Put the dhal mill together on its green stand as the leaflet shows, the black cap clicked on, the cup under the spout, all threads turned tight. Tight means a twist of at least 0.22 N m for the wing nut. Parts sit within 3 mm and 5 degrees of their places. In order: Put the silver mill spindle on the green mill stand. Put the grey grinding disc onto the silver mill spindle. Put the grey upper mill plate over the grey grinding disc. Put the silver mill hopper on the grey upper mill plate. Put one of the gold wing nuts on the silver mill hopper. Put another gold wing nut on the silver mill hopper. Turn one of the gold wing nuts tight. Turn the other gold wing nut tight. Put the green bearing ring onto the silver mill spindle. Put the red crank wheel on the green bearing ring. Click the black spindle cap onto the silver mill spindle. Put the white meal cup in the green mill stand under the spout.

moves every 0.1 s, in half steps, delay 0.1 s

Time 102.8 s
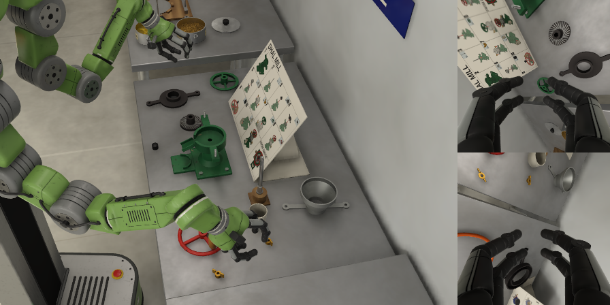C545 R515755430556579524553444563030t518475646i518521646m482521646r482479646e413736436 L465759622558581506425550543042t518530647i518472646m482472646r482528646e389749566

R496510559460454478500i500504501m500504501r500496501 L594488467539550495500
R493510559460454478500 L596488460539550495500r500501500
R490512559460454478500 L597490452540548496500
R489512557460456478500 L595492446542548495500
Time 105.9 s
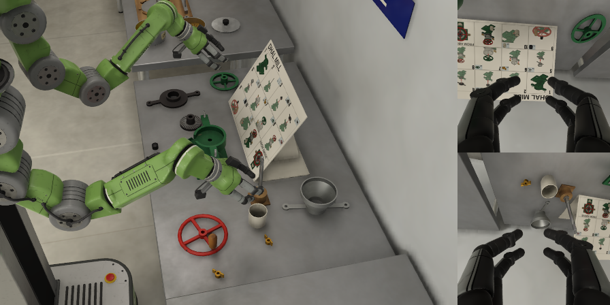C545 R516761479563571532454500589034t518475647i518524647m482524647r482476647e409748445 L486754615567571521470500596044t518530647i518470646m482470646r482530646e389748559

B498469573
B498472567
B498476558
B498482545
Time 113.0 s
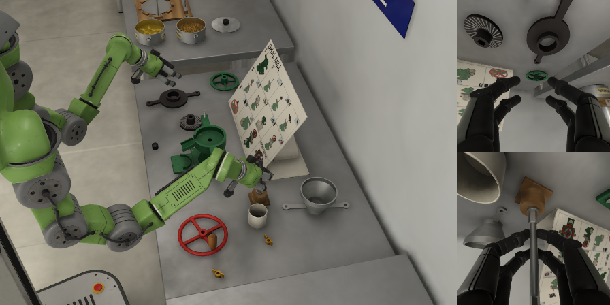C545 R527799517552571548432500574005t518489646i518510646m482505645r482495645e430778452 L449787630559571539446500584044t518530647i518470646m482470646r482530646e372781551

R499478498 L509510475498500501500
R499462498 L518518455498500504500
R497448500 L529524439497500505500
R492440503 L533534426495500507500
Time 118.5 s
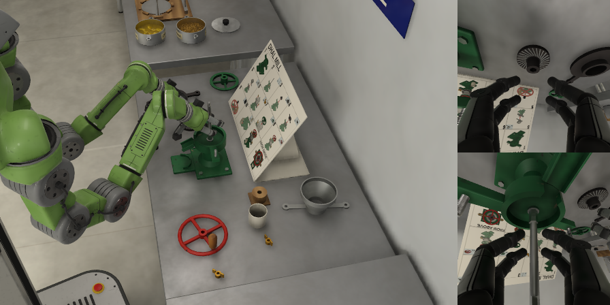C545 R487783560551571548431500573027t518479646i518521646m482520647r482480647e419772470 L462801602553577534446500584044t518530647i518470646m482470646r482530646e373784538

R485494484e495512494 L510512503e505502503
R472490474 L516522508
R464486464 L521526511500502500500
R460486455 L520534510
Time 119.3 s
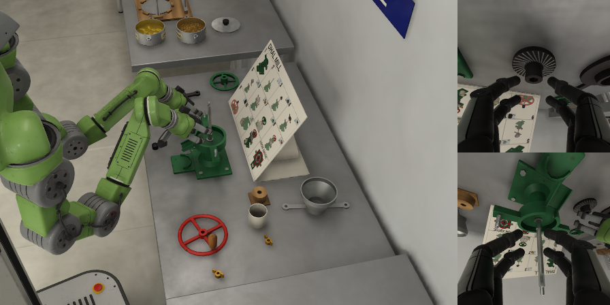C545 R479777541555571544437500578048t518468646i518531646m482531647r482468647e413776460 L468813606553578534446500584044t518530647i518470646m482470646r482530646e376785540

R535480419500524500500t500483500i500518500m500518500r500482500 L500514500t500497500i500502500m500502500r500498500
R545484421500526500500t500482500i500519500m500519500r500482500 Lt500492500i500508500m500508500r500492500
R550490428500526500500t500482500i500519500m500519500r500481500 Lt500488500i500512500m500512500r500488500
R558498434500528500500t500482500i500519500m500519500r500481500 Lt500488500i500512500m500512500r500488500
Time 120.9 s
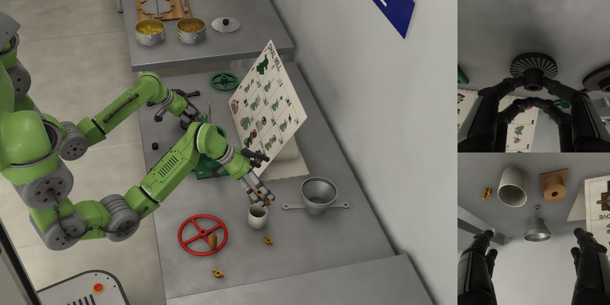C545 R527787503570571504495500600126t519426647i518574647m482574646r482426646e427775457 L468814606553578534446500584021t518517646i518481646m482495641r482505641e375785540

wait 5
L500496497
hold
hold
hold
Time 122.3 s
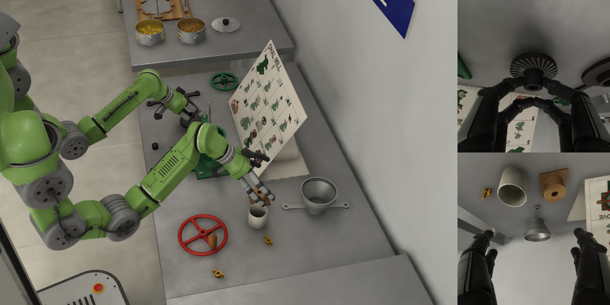C545 R527787503570571504495500600126t519426647i518574647m482574646r482426646e427774457 L469808606553578533447500585021t519517646i518481646m482495641r482505641e377783541

L501404489500506500500
L503398485500508500500
L505392483500510500500
L505390483500512500500
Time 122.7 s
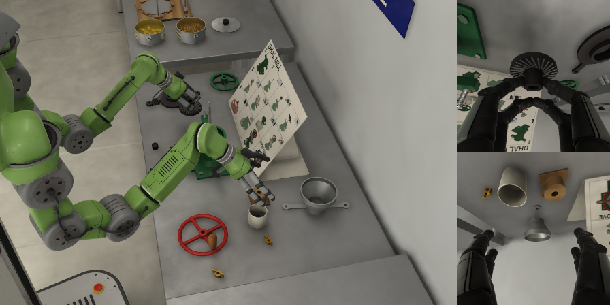C545 R527787503570571504495500600126t519426647i518574647m482574646r482426646e427774457 L469787603555578531451500587021t519517646i518481646m482495641r482505641e382778544

L505386483500512500500
L507386479500510500500e544452529
L509390475498510501500e545450528
L509396470498512501500
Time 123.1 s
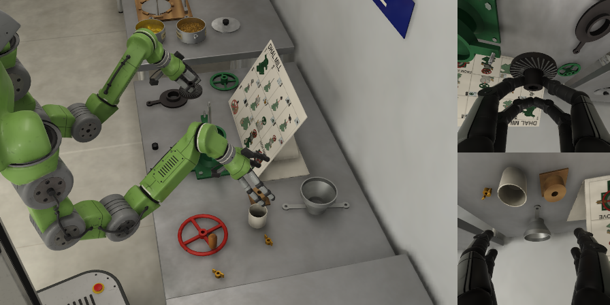C545 R526787503570571504495500600126t519426647i518574647m482574646r482426646e427774457 L471768600557577527457500590021t519517646i518481646m482495641r482505641e390769549

L513404464500512500500
L515416455500512500500
L518428448500512500500
L521444443500510500500
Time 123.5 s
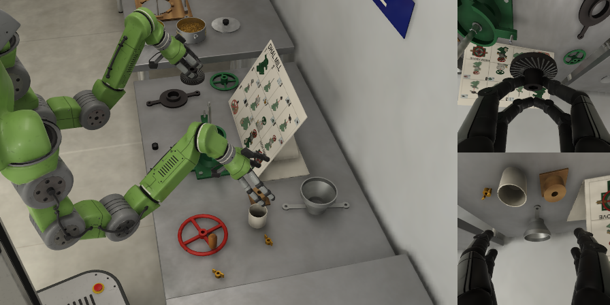C545 R527787503570571504495500600126t519426647i518574647m482574646r482426646e427774457 L474750592559578522465500594021t519517646i518481646m482495641r482505641e396759551

L523456436500510500500
L526472426498510501500
L530482418500510500500
L533490413500510500500
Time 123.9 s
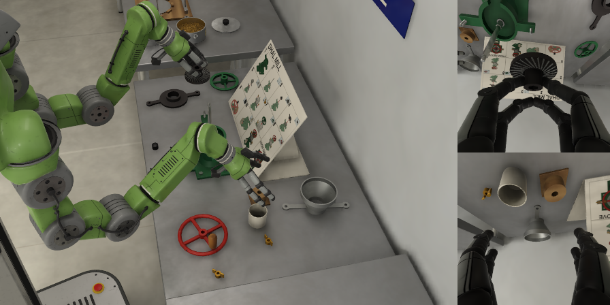C545 R527787503570571504495500600126t519426647i518574647m482574646r482426646e427774457 L480743579560578518471500596021t519517646i518481646m482495641r482505641e400755545

L534496410499510498500
Re501498502 L529502421499510498500e520508467
L522508437500508500500
L510510461
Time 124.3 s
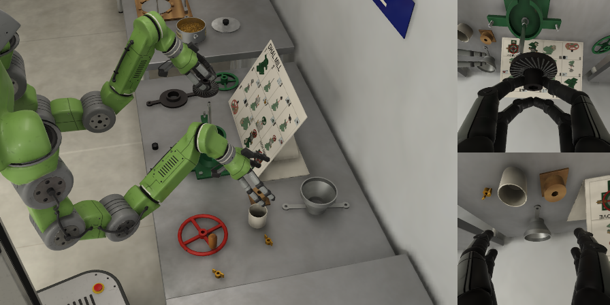C545 R527787503570571504495500600126t519426647i518574647m482574646r482426646e427774457 L487743561562577514478500598021t519517646i518480646m482495641r482505641e404756538

L504510479
hold
hold
Lt500472486i500541476m500524485r500476485
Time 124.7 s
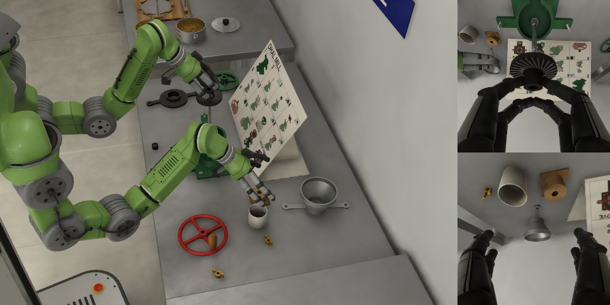C545 R527787503570571504495500600126t519426647i518574647m482574646r482426646e427774457 L488745558562578514479500598021t519517646i518480646m482495641r482505641e404757537

hold
hold
hold
L496498498
hold
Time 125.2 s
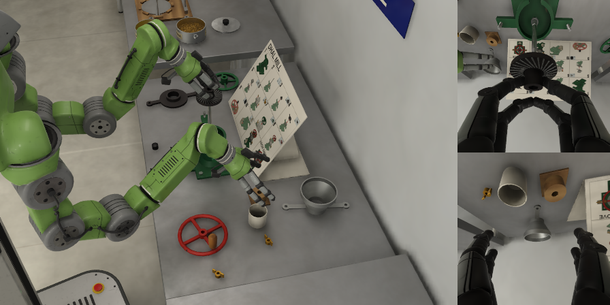C545 R527787503570571504495500600126t519426647i518574647m482574646r482426646e427774457 L488745558562578514479500598021t519517646i518481646m482495641r482505641e404757537

hold
L497496500
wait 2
L496498498
L496502498
L496506498
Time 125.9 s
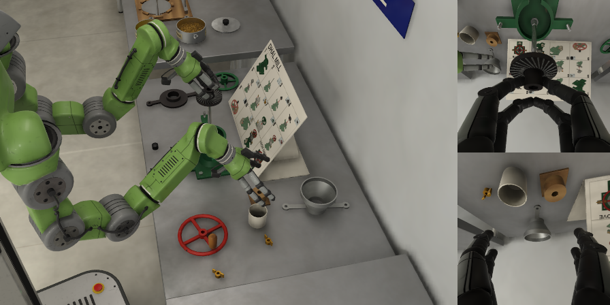C545 R527787503570571504495500600126t519426647i518574647m482574646r482426646e427774457 L488746558562578514479500598021t519517646i518481646m482495641r482505641e403758537

L497508500502502499500
L497514500
L497518500
L496522498
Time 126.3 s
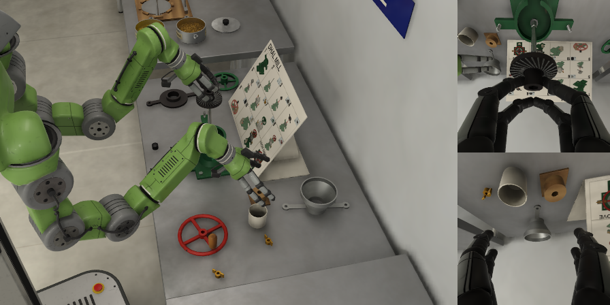C545 R527787503570571504495500600126t519426647i518574647m482574646r482426646e427774457 L488749559562577514479499598021t519517646i518481646m482495641r482505641e402760536

L496524498
L496532498
L496540498
L497554500
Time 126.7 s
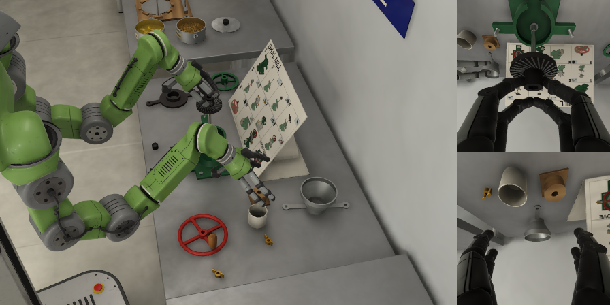C545 R527787503570571504495500600126t519426647i518574647m482574646r482426646e427774457 L488755559562577514479499598021t519517646i518481646m482495641r482505641e399765536

L497564500
L496570498
Re505508503 L496570498e481520495
L496566498
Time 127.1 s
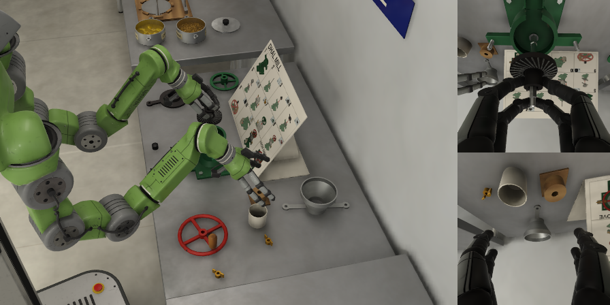C545 R527787503570571504495500600126t519426647i518574647m482574646r482426646e427775457 L488771559562578513480499598021t519517646i518481646m482495641r482505641e393772534

L496560498
L496546498
L496528498
L497518500
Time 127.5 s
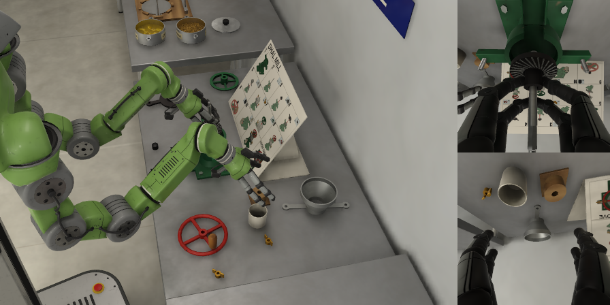C545 R527787503570571504495500600126t519426647i518574647m482574646r482426646e427775457 L488781559562577514480499598021t519517646i518481646m482495641r482505641e388777532

L497516500
L497520500
L496522498i501541476r500476484
L496520498i501541476
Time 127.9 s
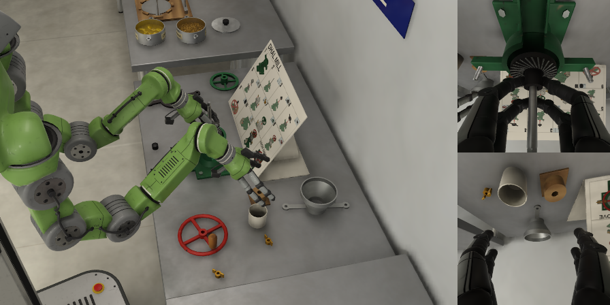C545 R527787503570571504495500600126t519426647i518574647m482574646r482426646e427775457 L488785559562577514480499598021t519517646i518481646m482495641r482505641e386779532

L496514498i501541476
R497498500 Li501541476
L499498498i501541476
Li501541476
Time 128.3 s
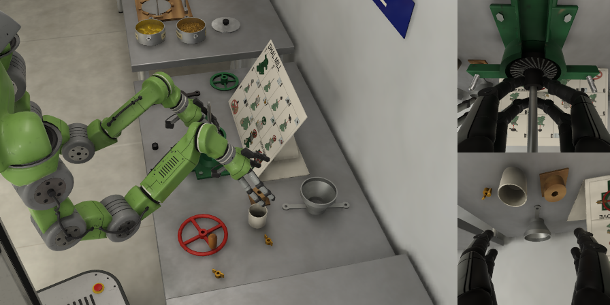C545 R527787503570571504495500600126t519426647i518574647m482574646r482426646e427775457 L488788559562577514479499598021t519517646i518481646m482495641r482505641e385779532

Li501541476
L497500500t500478490i501533484m500519489r500481489
Lt500492497i500512496m500507497r500493497
Lt500501500i500500501m500499500r500501500
Lt500501500i500499500
Lt500501500i500499500m500499500r500501500
Lt500502500i500498500m500499500r500502500
Lt500506500i500495500m500492501r500508501
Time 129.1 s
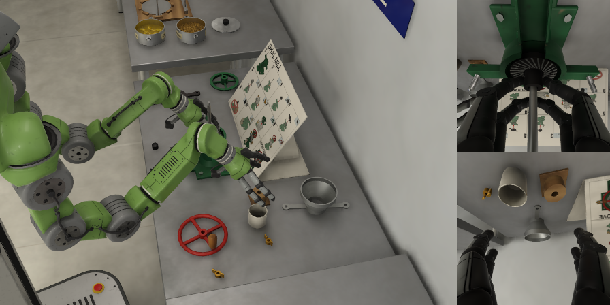C545 R527787503570571504495500600126t519426647i518574647m482574646r482426646e427775458 L488788559562577513480499598028t519521646i518477647m482492642r482508642e385779532

L499498498t500509500i500491500m500485503r500515503
Lt500506500i500494500m500484504r500516504
Li500498500m500488503r500513503
Li500501500m500493502
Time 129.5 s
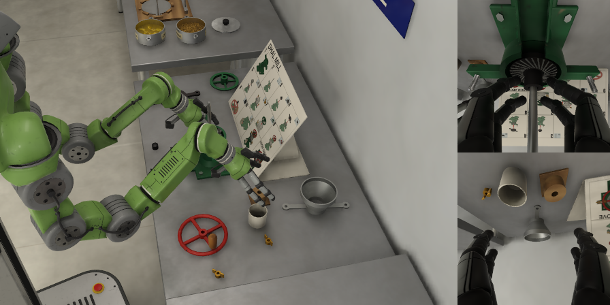C545 R527787503570571504495500600126t519426647i518574647m482574646r482426646e427775458 L488788559562577514479499598041t519528646i518471647m482477645r482523645e385779532

Lm500496501r500504501
Lm500497501
hold
Lr500501500
L497496500
L496490498
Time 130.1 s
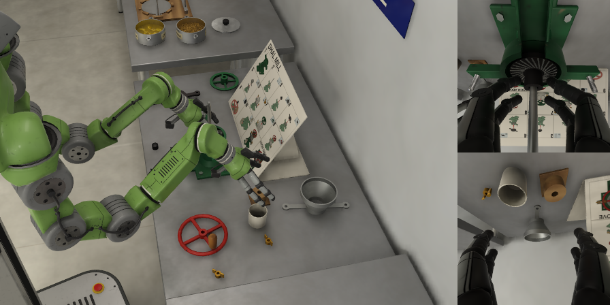C545 R527787503570571504495500600126t519426647i518574647m482574646r482426646e427775458 L488788559562577514480499598040t519528646i518472647m482472647r482527646e385779532

L490482497
L481470495
L467462493
L450460491
